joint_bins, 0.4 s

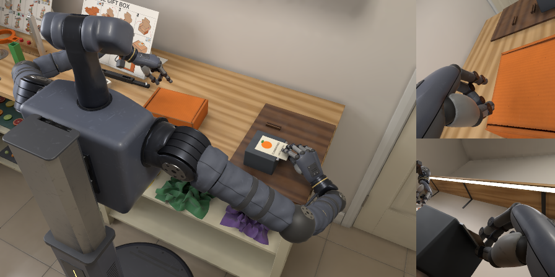R joints 12 61 -35 60 9 87 43, 471 -395 886, 58 77 -28, 0 34 94, 0, tips 15 40 125, 24 56 126, 6 54 126, -10 40 66, -22 39 60. L joints 52 55 -53 105 84 -53 -17, 550 172 936, 12 -17 -98, -56 80 -20, 9, tips 18 -49 122, 23 -100 126, 6 -47 124, -10 -41 60, -21 -41 54. Torso joints 672. Base. Camera -452 -531 1815, 65 31 -70, 45 -89 2

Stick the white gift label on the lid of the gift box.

128 128 128 128 128 128 128 0 129 141 122 127 123 125 128 124 125 128 128 126 129 128 125 128 128 128 128 128 128 128 36 128 128 128 128 128 128 128 128 128 128 128 128 128 128 128 128 128 128 128
